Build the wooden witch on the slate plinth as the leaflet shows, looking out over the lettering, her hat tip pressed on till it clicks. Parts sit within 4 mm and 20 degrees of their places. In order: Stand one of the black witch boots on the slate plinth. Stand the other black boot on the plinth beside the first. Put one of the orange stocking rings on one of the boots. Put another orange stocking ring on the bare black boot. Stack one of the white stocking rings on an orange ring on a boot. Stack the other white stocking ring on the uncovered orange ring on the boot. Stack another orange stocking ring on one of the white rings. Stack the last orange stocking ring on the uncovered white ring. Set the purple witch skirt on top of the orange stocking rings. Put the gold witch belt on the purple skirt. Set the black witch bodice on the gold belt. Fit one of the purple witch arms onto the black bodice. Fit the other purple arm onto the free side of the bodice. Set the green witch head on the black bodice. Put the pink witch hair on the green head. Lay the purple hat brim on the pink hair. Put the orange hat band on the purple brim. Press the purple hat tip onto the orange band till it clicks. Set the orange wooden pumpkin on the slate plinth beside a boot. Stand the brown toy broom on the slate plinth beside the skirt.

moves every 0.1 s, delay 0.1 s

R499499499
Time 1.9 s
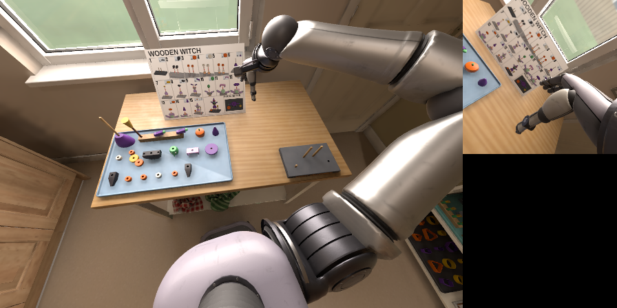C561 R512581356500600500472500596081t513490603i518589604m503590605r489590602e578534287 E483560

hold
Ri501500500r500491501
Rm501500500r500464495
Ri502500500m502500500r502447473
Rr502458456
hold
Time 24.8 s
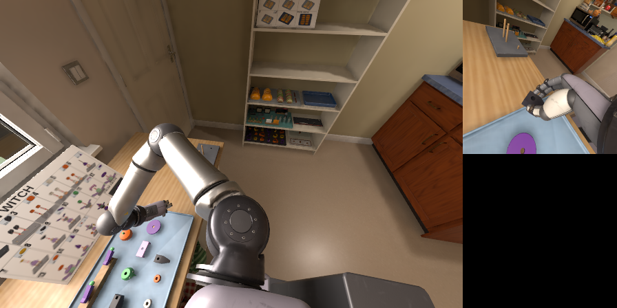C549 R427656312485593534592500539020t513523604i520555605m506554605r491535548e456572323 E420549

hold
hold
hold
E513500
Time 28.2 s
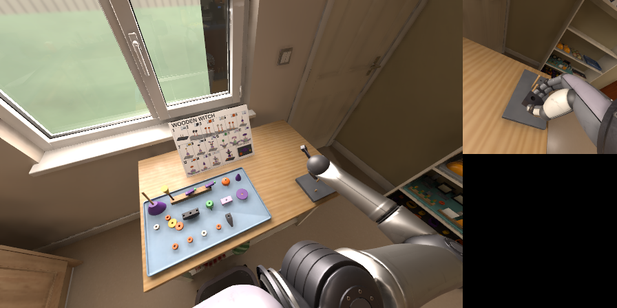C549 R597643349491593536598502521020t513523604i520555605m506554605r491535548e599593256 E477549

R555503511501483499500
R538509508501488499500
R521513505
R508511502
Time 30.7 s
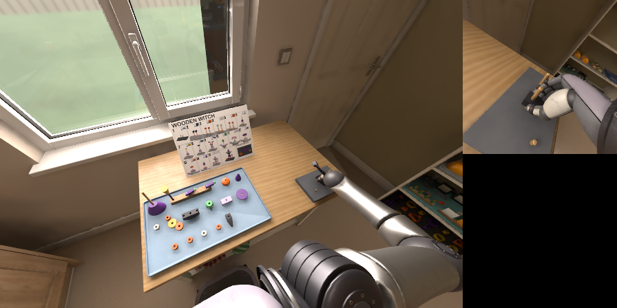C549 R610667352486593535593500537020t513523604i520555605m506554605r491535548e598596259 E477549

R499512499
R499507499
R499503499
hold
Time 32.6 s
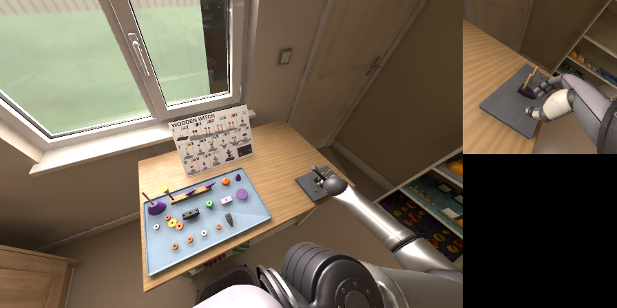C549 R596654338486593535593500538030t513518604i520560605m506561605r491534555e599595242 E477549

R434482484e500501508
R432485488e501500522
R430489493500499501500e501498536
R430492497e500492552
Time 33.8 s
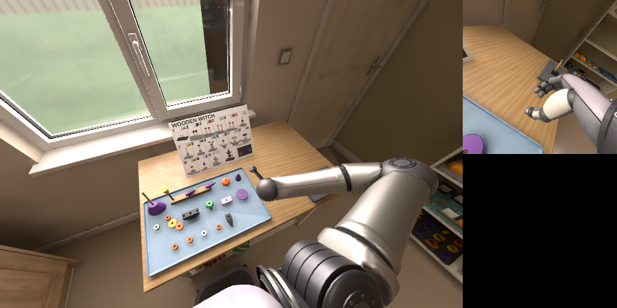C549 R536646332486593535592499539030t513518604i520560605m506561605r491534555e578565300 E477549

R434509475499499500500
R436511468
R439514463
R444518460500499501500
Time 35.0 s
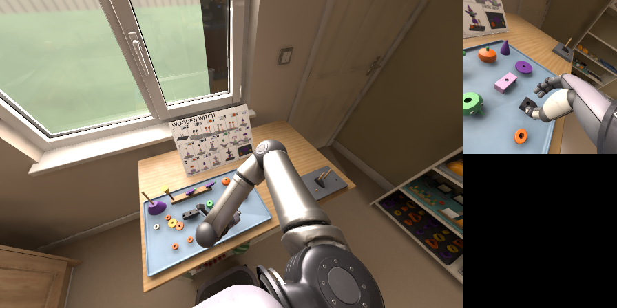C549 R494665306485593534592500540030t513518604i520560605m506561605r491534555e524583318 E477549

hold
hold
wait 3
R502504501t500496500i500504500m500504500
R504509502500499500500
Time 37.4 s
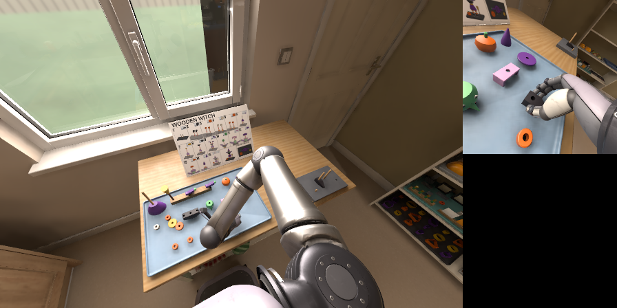C549 R496674307484593534591500541022t513522605i520556605m506555606r491534555e524587317 E477549

Rt500508498i499498499m499497498r500500499
Rt501514496i499496498m499495497r500500497
R500494500t501515496i499494498m499494497
R500482500i499493498m500493497
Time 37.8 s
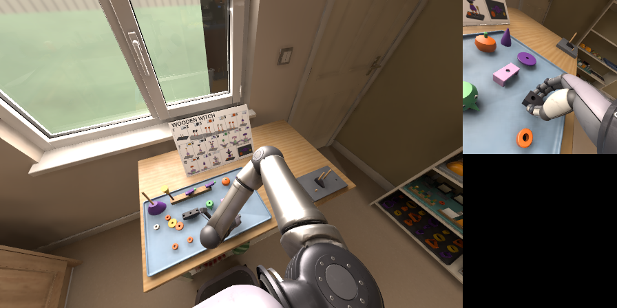C549 R496673307484593534591500541020t513523604i520556605m505555605r491534553e524587317 E477549

R505471506m500493498r500500498
R514464516r500500498
R525465529r500500498e543464503
R536471539
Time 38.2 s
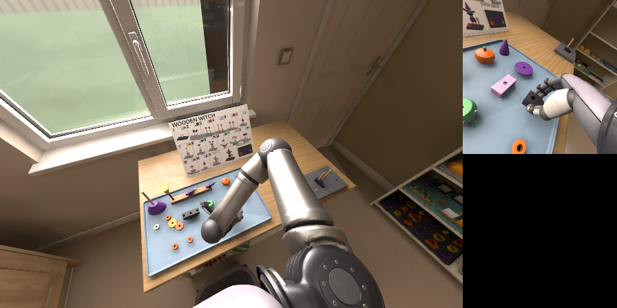C549 R500663312484593534591500541020t513523604i519555605m505555605r491534551e532578319 E477549

R543478544r500501498
R549483544
R552486541
R556487537r500501498e566481474
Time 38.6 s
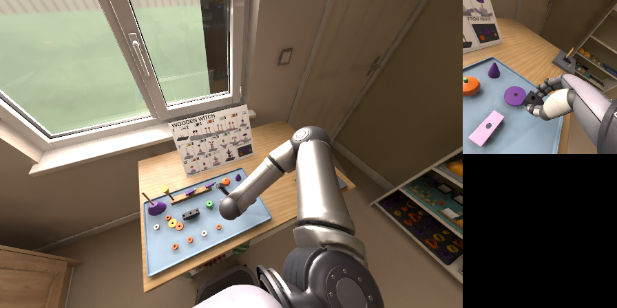C549 R516657327484593534591500541020t513523604i519555605m505555605r491535549e553567315 E477549

R559488532e570488466
R562488526
R557490519500499499500
R546492511
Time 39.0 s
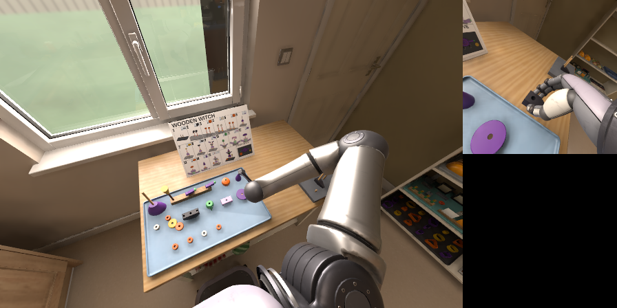C549 R536653337484593534591500541020t513523604i519555605m505555605r491536547e576564302 E477549

R535494506
R529495504
R527496503e528515466
R528496502e516494477
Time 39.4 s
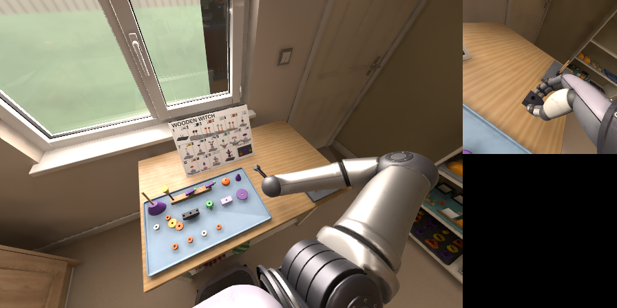C549 R548651339485593534591500542020t513523604i519555605m505555605r491536547e588568289 E477549

R533495501e499465491
R539493501501500500500e487444499
R549492500e478435501
R558490499t500513496e471436501
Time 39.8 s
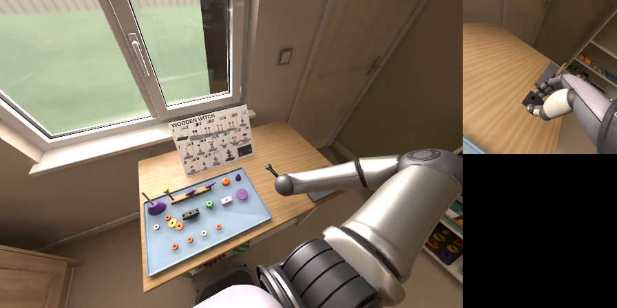C549 R560650339484593534590500543020t513523604i519555605m505555605r491536547e586554287 E477549

R565488501e468445501
R568487505e470458503
R567488511499500500500e474472506
R566489516e480485508
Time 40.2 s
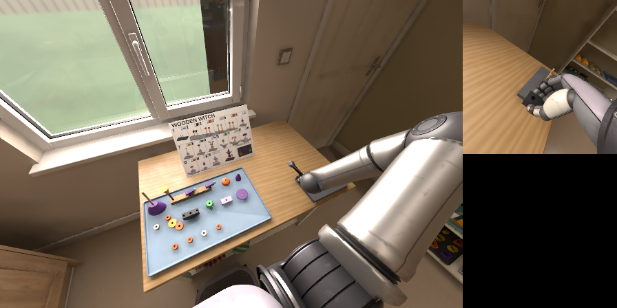C549 R582647341484592535591500543020t513523604i519555605m505555605r491536547e577538288 E477549

R566491520e489497509
R565491522e501506505
R564492522e511513500
R563494522e518520497
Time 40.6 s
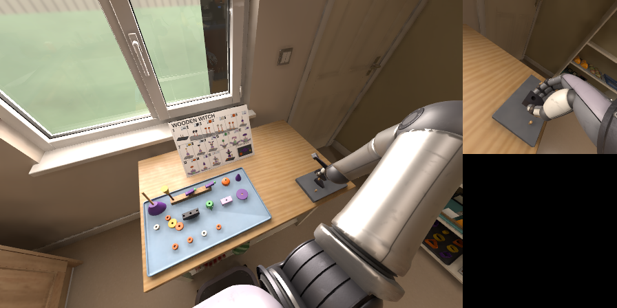C549 R604644348483593534590501543020t513523604i519555605m505555605r491536547e575539290 E477549

R559497521500499499500e520525497
R552501519
R538507514
R523512508
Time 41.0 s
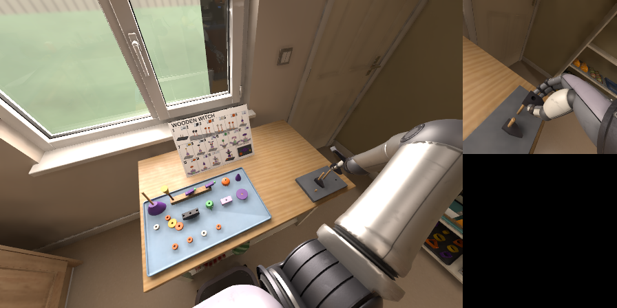C549 R622644355483593533590501544020t513523604i519555605m505555605r491536547e581547289 E477549

R511512503
R503508501
hold
hold
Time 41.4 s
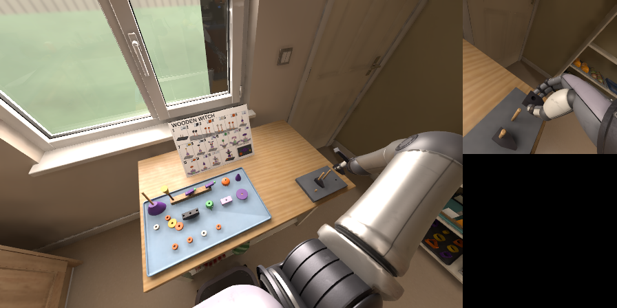C549 R625648356484593533590500544020t513523604i519555605m505555605r491536547e583551290 E477549

hold
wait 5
R491500500
R484502500
R483505500501499499500
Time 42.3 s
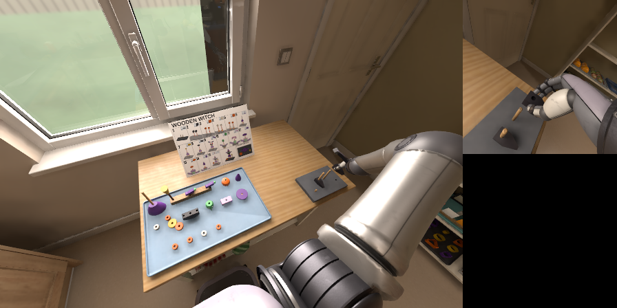C549 R623648356484593534590500544020t513523604i519555605m505555605r491536547e582551290 E477549

R487507499
R493508499
R497509499500500500500
R499515500
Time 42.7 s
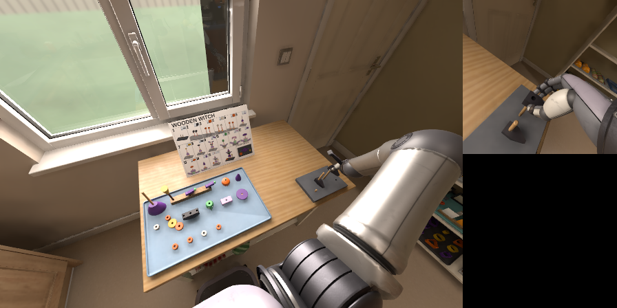C549 R620651356484593534590499544020t513523604i519555605m505555605r491536547e582552291 E477549

R499522500
R498531500
R499538499
R499538499
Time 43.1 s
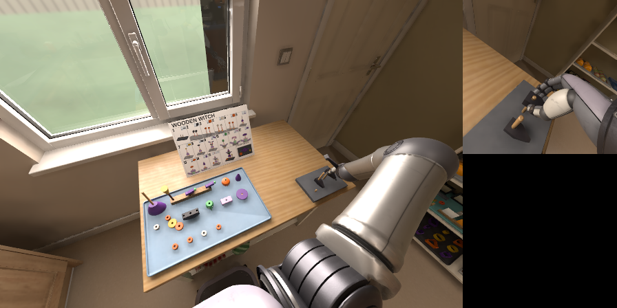C549 R620660356484593534590499544020t512523604i519555605m505555605r491536547e584560292 E477549

R500532499
R500523499
R500515499
hold
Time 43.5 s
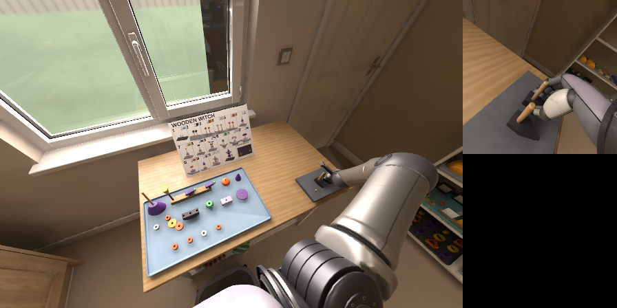C549 R620670356484593534590499544020t512523604i519555605m505555605r491536547e586569292 E477549

hold
hold
hold
R499499499t500510498i500496499m500494498
Rt500503499i500499499m500498499
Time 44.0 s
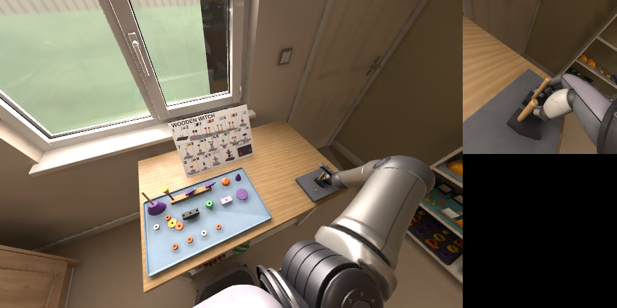C549 R620671356484593534590499544020t512523604i519555605m505555605r491536547e586570292 E477549

R499498498t500499500i500501500m500501500
R500497497t500498500i500502500m500502500
R501494495t500497500i500503500m500503500
R502490491t500497500i500503500m500503500
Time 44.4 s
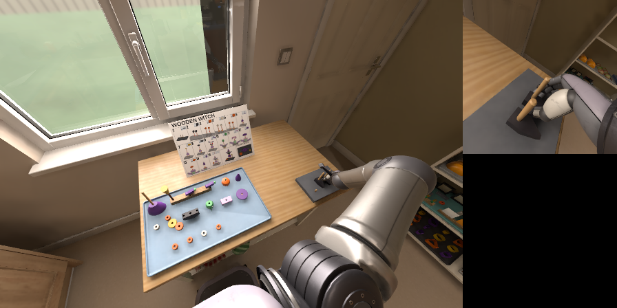C549 R620670355484593534590499544025t512520604i520557605m505557605r491536547e587569291 E477549

R502482482500501500500m500504500r500499501
R498476472500504500500r500499504
R479476468499509500500i500501500r500499504
R458481468499515499500r500499505
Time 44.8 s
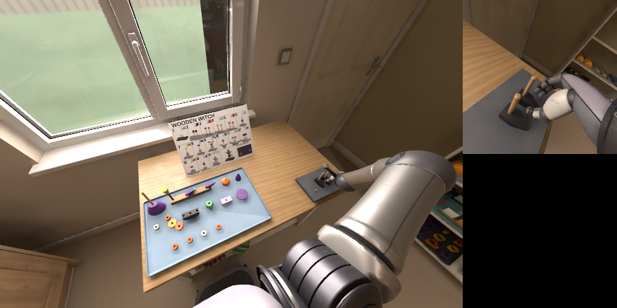C549 R619664348485593535591499541030t512518604i520560605m505561605r491535550e586560290 E477549

R441488471498518499500r500499504
R433493472497520499500r500499504
R430496472497520500500
R429497472497520500500e467488521
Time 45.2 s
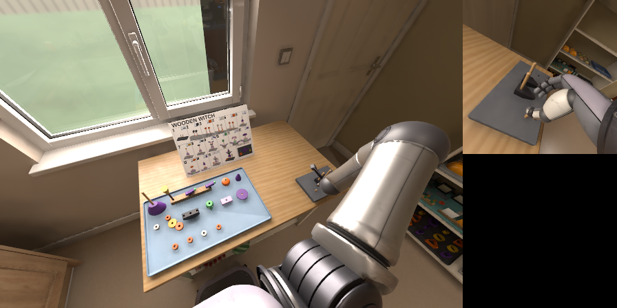C549 R599660339494593535598499520030t512518604i520560605m505561605r491533555e574549298 E477549

R429497472497520500500e471493518
R429497473497520500500i500501501
R430497474497520500500
R430498474497521500500
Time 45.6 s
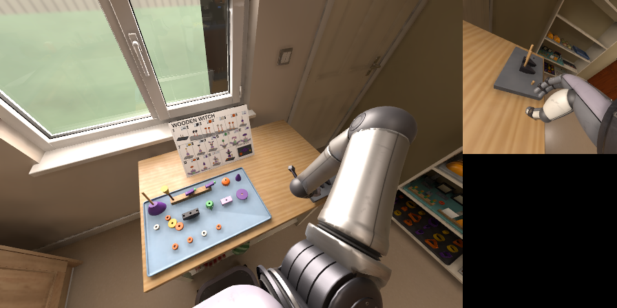C549 R576660331502594534600499496031t512518604i520561606m505561605r491533555e564548304 E477549

R430498474497520501500
R430498473498520501500
R430498473498520501500
R430499473498520501500
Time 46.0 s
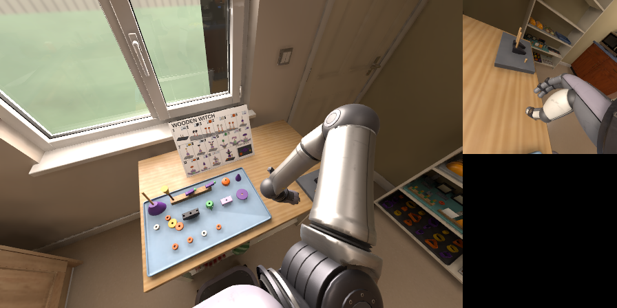C549 R553659322509595530596499473031t512518604i520561606m505561605r491533555e554551311 E477549

R430499473498520501500
R430499473498521502500
R431500474498521502500
R431500474498521502500
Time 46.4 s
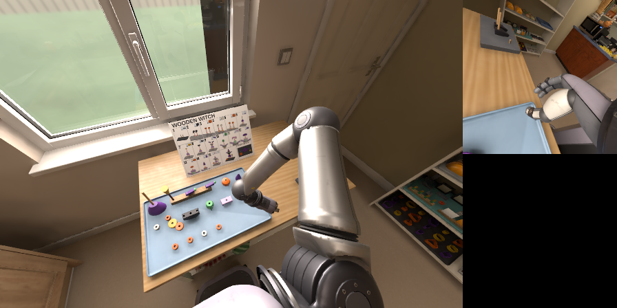C549 R530659313515596525587499451031t512518604i520561606m505561605r491533555e541556315 E477549

R430501474499520502500
R430501474499521502500
R430501474499521502500
R430501475499521502500
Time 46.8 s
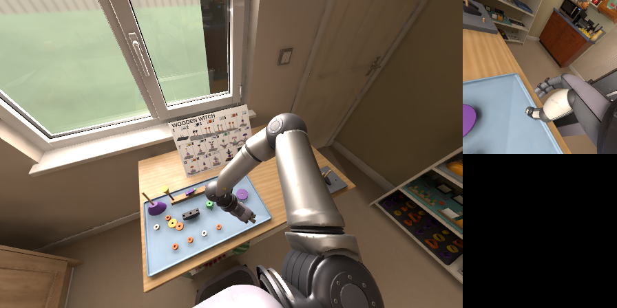C549 R508659304519596519574499432031t512518604i520561606m505561605r491533555e527562317 E477549

R430501475499521502500
R430502475499521502500
R430502475500521503500
R431502475500520503500
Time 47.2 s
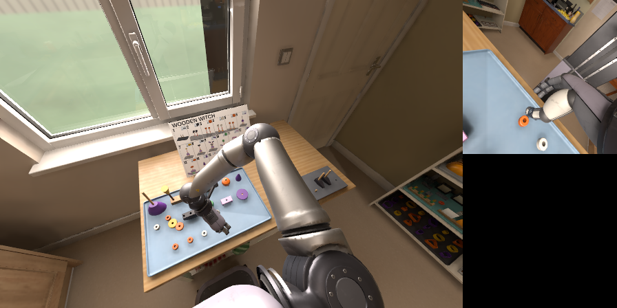C549 R485660295521597513555499417031t512518604i520561606m505561605r491533555e513569316 E477549

R431503475500520503500
R431503475499520502500
R431504475500521502500
R434505476500520502500
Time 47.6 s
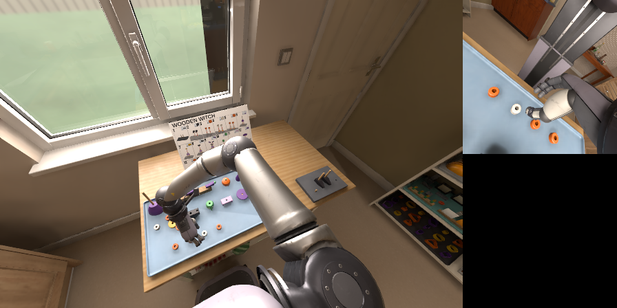C549 R462661287522597508535499406031t512518604i520561606m505561605r491533555e500576311 E477549

R441509478500518503500
R451513482500515503500
R467517488500510502500e482525484
R482518493e491524489
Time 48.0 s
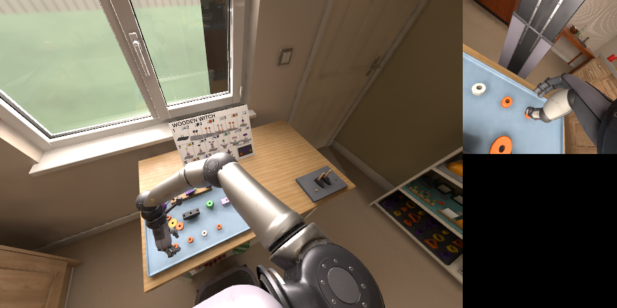C549 R444664280521598503517500401031t512518604i520561606m505561605r491533555e491584304 E477549

R493513497e498518495
R498507499
hold
hold
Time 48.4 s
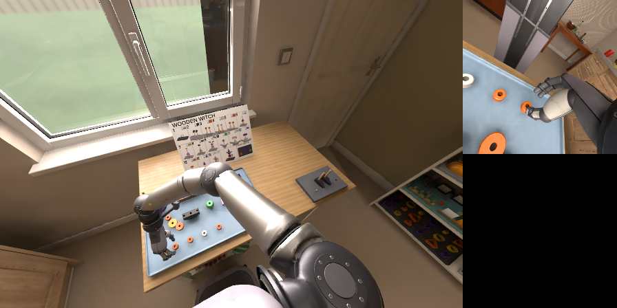C549 R442668279521598503516500401031t512518604i520561606m505561605r491533555e490588303 E477549

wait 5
R501500500
hold
hold
hold
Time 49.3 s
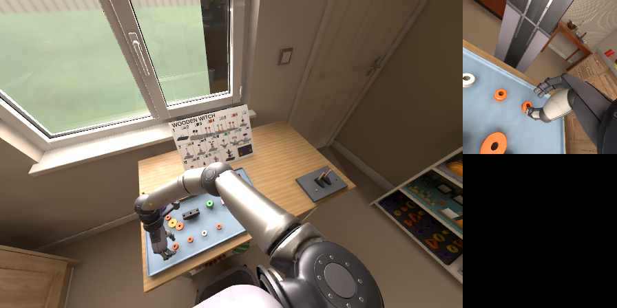C549 R442668280520598503516500401031t512518604i520561606m505561605r491533555e490588303 E477549

hold
R500508500500501500500t501497501i500502500m500502500
R499517501t501497501
R499521501t500497500m500502500
R499519501
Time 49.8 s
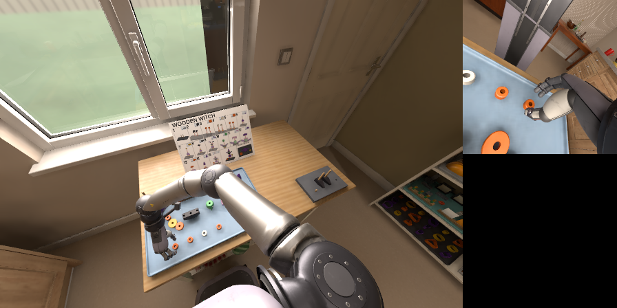C549 R442672280521598503515500401035t513515605i520563606m505563606r491533555e489591301 E477549

R500513500
hold
hold
hold
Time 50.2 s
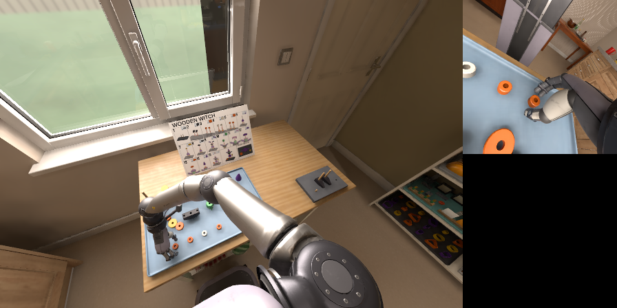C549 R442675280520598503515500401036t512515605i520563606m505563605r491533555e489594300 E477549

Rt500505500i500494500m500496500
Rt500506500m500495500
Ri500493500m500495500
Rt500505500i500494500m500494500
Rt500504500m500494500
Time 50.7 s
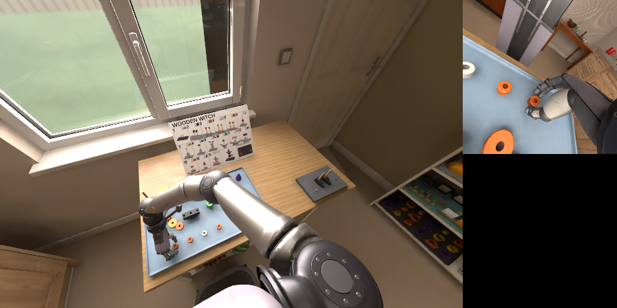C549 R442675280520598503515500401026t512520605i520556606m506560605r491533555e489594300 E477549

Rt500504500
Ri500498499m500498499
Rt501506498i500494498m499496498r500500499
Rt501510497i499492498m499495498r500500497
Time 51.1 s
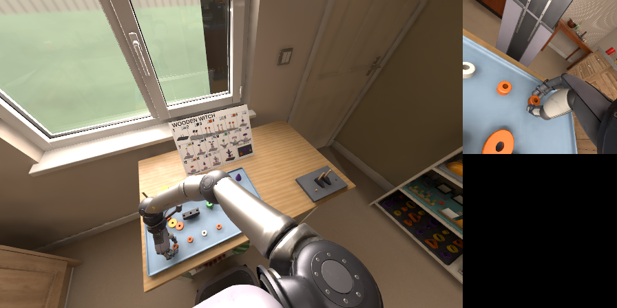C549 R442675280520598503515500401019t512523605i520553606m506556605r491533555e489594300 E477549

Rt501510497
R500497499m500497499
R500487499t501510498i499492498m500497499r500500498
R502476500t501509498r500500498
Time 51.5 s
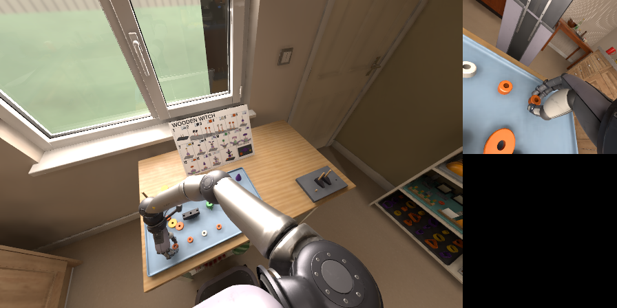C549 R442675280520598503515500401016t512525604i520552606m505554604r491533553e489593301 E477549

R515467506500498500500t501507498i499494498m500498499r500500498
R531465512500496500500t502504499i499496499m501500500r500500498
R547470519500494500500t502503500i499497499r500501498
R557477523500493500500t502503499r500501499
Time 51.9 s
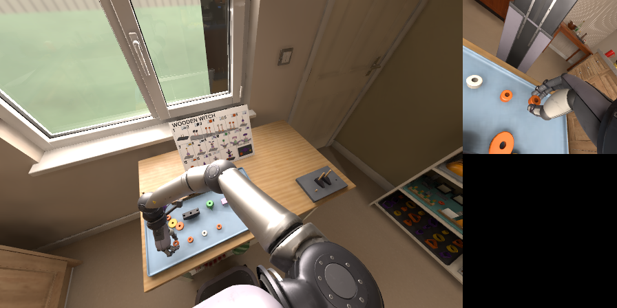C549 R448665283520598504517500402016t512524604i520552606m505554604r491534550e497583308 E477549

R562483525500492500500t501504499r500501500
R564486526500491499500t501504499m499500500r500501501
R564488526500491499500t501505499
R564488526500491499500t501506499i499496499m500499500
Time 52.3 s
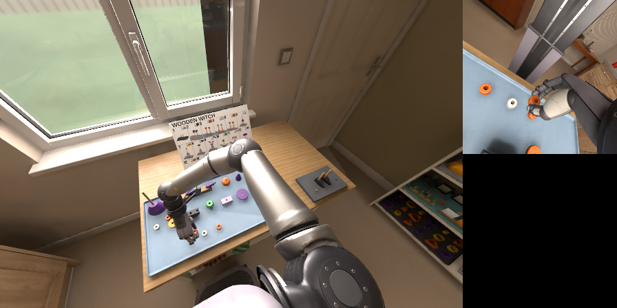C549 R469659291519598506527500404017t513524604i520552606m505554604r491535550e514575316 E477549

R564488526500491499500r500500499
R565489526500491499500t501507499i499495499m500498500
R565489525500491499500t501506499
R565490525500492500500t501504499m500499500
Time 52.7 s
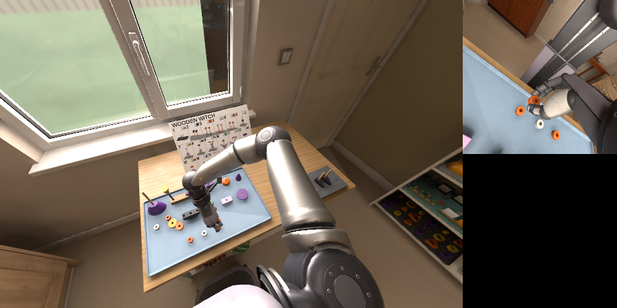C549 R490655301519598508536500407016t513524605i520552606m505554605r491535549e531568318 E477549

R564490525500492500500t501503499i500496499r500500501
R564490526500491499500t500502499m500501500r500500502
R564490526500491499500i500497499
R564491526500491499500t501502500r500499502
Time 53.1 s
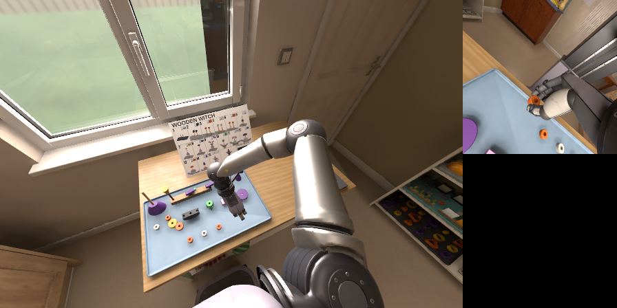C549 R512652310518598510546501411017t513523604i521551606m505554605r491535550e549563315 E477549

R564491525500491499500r500499502
R565491526500491499500t501505499i499497499m500499500
R565491526500491499500t501504499
R564492526500491499500t501503499
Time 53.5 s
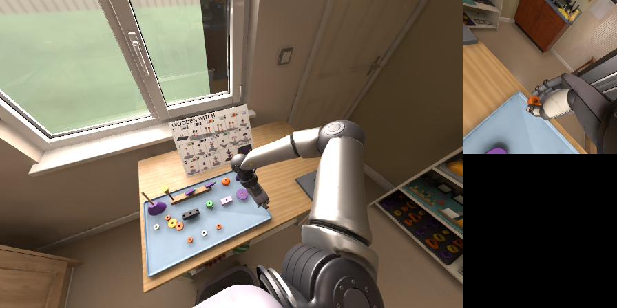C549 R534649319517598511554500416017t513523605i520551606m505554605r491534552e565561308 E477549

R564492526500491499500
R565492527501491499500m500501500
R565492527501491499500t501504499m500500499
R565493527501491499500t501506499m500499500r500500499
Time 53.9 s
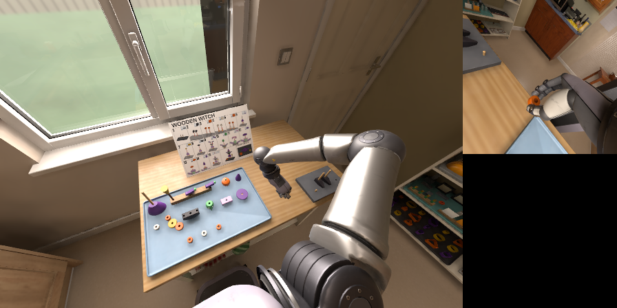C549 R556647328515598513563500422017t513523604i520551606m505554605r491534553e579562299 E477549

R565493527500491499500t501507499i499496499e529515473
R565494527500492499500t501508498i499495498m500498499r500500498
R566494527500492499500t501506498m500498499r500500498
R566494528501491499500t501504499i499496499m500499500r500501498
